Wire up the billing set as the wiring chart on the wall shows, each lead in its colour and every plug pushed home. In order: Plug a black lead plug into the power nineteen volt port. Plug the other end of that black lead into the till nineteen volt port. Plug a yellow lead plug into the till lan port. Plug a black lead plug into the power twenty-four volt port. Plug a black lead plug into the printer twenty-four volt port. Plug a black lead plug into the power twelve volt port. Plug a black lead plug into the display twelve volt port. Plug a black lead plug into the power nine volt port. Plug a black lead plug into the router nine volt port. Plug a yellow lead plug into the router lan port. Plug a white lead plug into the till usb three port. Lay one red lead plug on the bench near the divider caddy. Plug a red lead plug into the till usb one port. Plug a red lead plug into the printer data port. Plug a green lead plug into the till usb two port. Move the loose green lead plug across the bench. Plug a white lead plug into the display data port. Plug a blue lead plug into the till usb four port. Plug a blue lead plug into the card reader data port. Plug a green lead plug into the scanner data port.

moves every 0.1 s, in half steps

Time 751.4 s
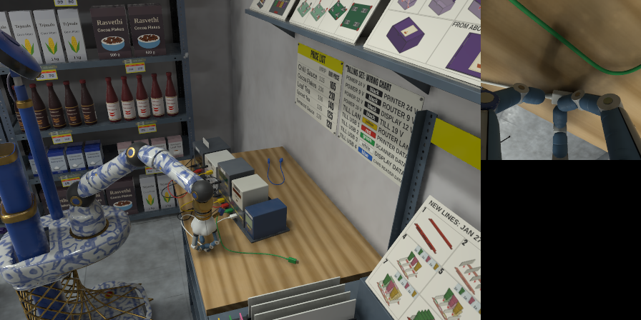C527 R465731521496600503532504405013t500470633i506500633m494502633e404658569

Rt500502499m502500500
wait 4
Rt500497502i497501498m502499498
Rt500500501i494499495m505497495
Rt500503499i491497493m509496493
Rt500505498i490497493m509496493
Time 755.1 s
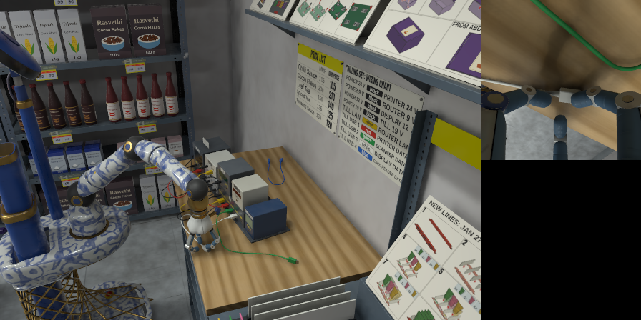C527 R462732522500600500533500405029t500478632i519512632m479511633e401654573

R497504501498506499500
R499504502498516499500i499501501m501500500
R500504504498520499500m501500500
R500504504499522497500i500501502m501500500e504504515
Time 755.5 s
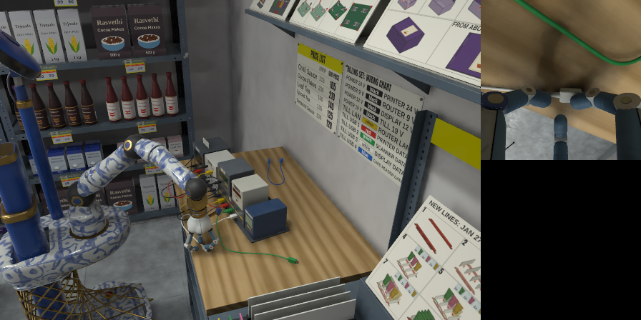C527 R462732522501600499522499402027t500478632i517513632m480511633e401653575

R500504504499522497500i501500502
R502504505497522496500
R503504504495522496500i502499502
R502504505495522496500i503500502
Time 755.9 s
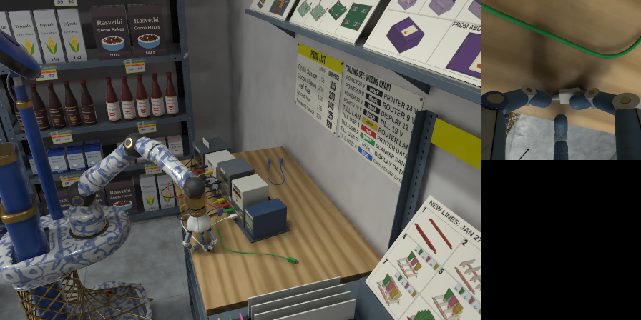C527 R462732523504600496505496400026t500478632i516512632m481511633e400653578

R502504505496522494500
R502506505495520493500i504500502
R503506504495520493500i505499502
R503506504495520493500
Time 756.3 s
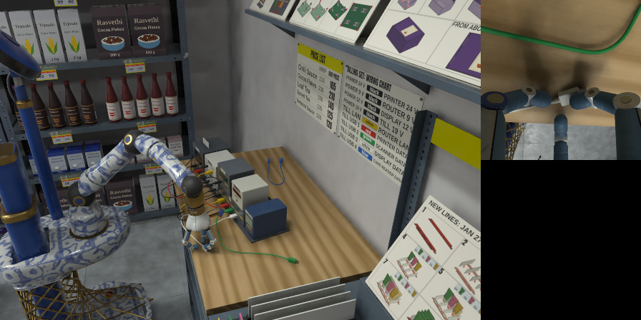C527 R463732523508599492491492401027t500478632i517511632m481511633e399651582

R503506504494520490500i505500503
R505506504492520489500i505500503
R505506504492518489500
R505506504492518489500i505501503
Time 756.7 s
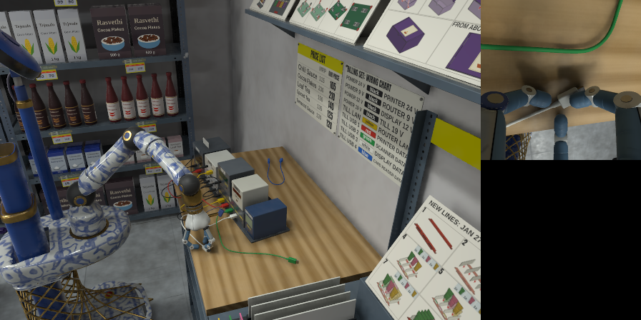C527 R463733524516597483474488404027t500478632i518510632m481511633e397650587

R503506504495514491500i505501504
hold
hold
R503502499492502494500
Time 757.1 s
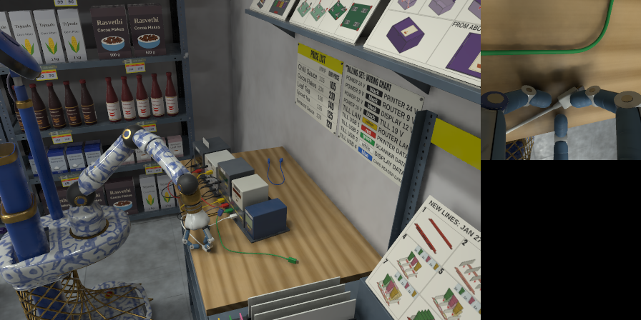C527 R463733524518597481469487406028t500478632i519510632m481511633e396649590

R501502498484504488500
R503502499489504490500
R506502496495504496500i502501502
Ri501501501
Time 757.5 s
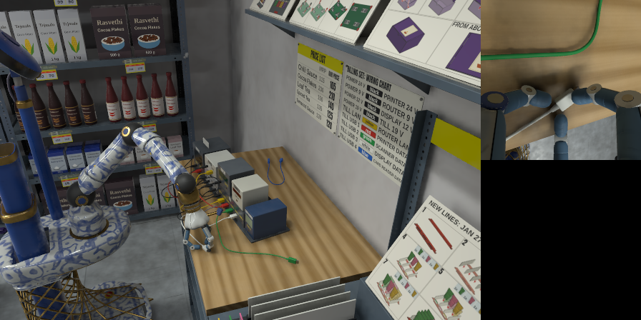C527 R464733523524593473466482408030t500478632i522511635m481511633e394648594

R503500499500502500500i500501500
Ri499501500
Ri499500499
Rt500502500i495498499m502499500
R499500502494500495500t500505500i493497498m504497500
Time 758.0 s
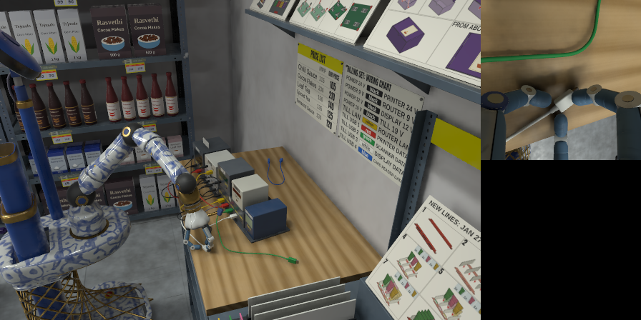C527 R465733523523593473465482408028t500478632i520511634m481511633e394648594

R496500503487500489500
R496502505485500486500t500504500i494497499m504497500
R496502503483500485500t500503500i495497499m505498500
R498502504479500483500t500503500i495497500m504498500
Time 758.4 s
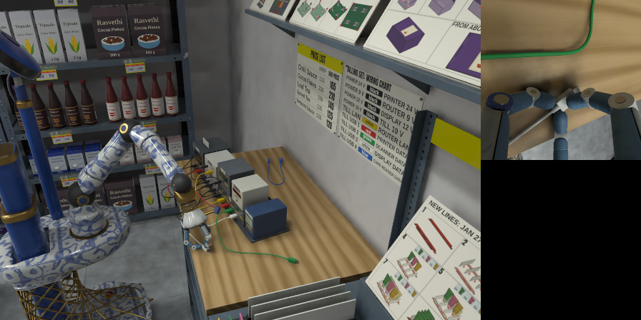C527 R464733523532587463463476410015t500484632i513508633m486508632e390646599

R498502504477500482500t500504500i496497500m504498500
R498502504481500484500t500504500i501500500m504497500
R497504501484500488500t500504500m504497500
R498504499490500493500t500504500m504497500
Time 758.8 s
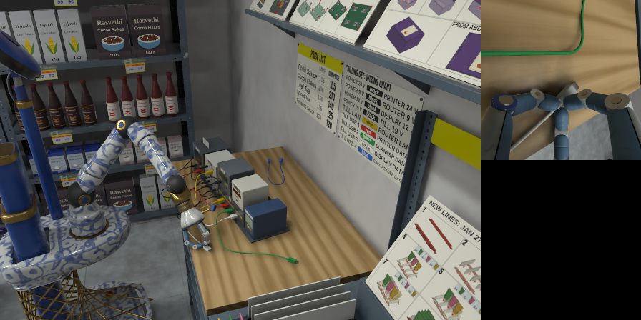C527 R464732524542577452460468414007t500489632i512506633m492506632e386644604

Rt500499500i499500500m500499500
Rt500501499i496498498m502497497
Rt500503497i493496496m504496495
Rt500505497i492495495m507495494
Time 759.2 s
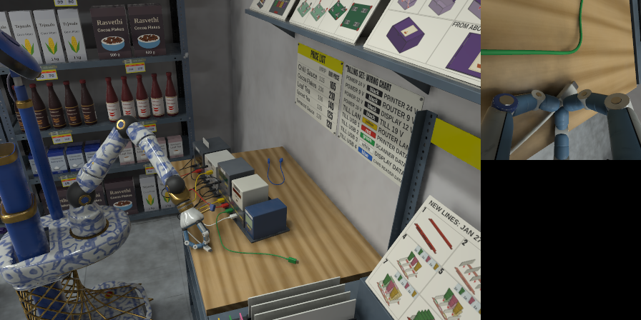C527 R464732524543576451459467415005t500489632i510506631m492506632e386644604

hold
hold
Rt500506497i495498497m508494494
Rt500508495i492496495m511492491
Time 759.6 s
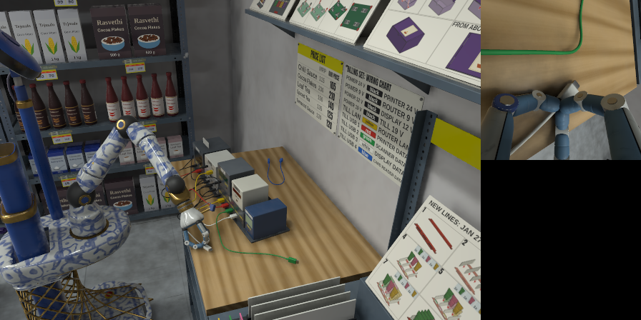C527 R464732524543576451459467415001t500490632i506503629m493506632e386644604

hold
Rt500509494i492496494m512491490
Ri491496494
hold
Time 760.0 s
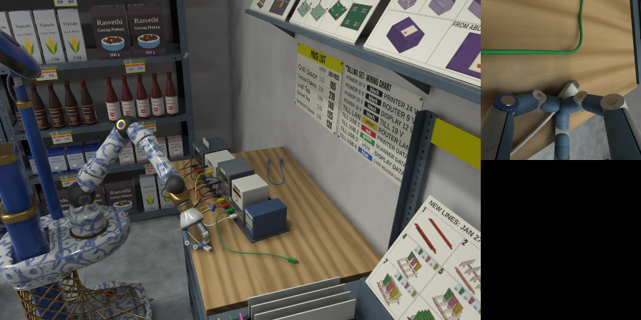C527 R464732524543576451459467415001t500491632i506503630m493506632e386644604

hold
hold
R501490498502500501500
R500476500503500504500
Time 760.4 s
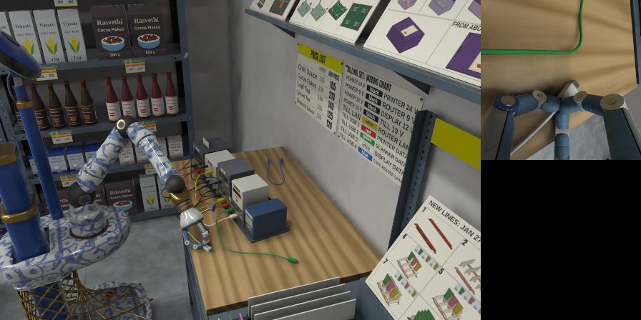C527 R464731524543576451460468415001t500491632i506503630m493506633e386644604

R498460504505496504500t500508495i493496495m511492491
R500452509505492504500t500506496i494497497m509493493
R500452513505484504500
R499458524505476504500i494497496
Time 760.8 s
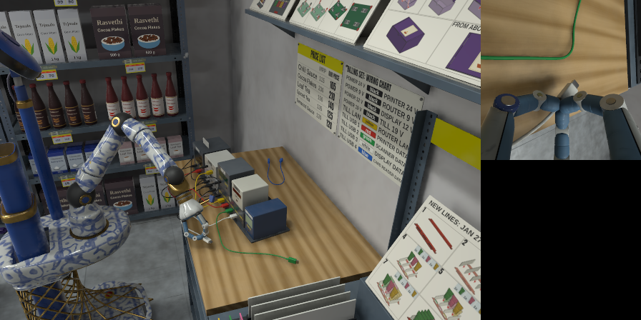C527 R464723525543578455464469412001t500491632i506503630m493506633e381640603

R498462530503470504500t500508495m510492491
R499466535503466504500i492496494m511492490
R499466535503464504500t500509493i491496493m512491489
R497466534503464504500t500510493i491495493m513491489
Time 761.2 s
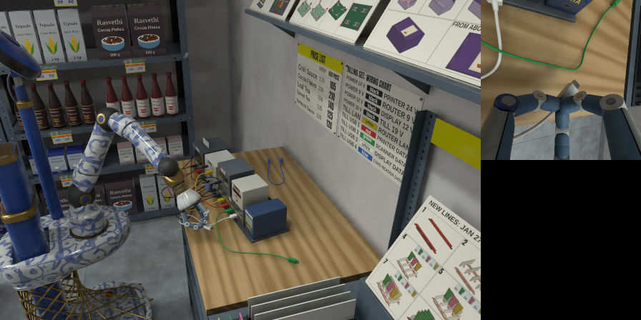C527 R464714534550581470491470405001t500491633i506503630m493506633e370632595

R498470537503464504500
R501472538502464501500
R502476541502464501500
R501480543500464500500
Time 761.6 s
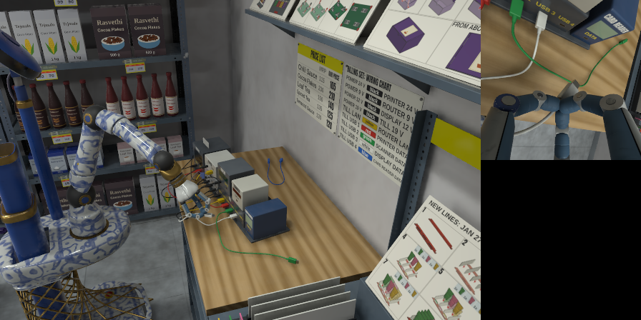C527 R464708543555582485517471406001t500491633i506503630m493506633e362627588

R501484547502464496500
R502488550503464495500
R503490553501464494500
R503492553501462494500
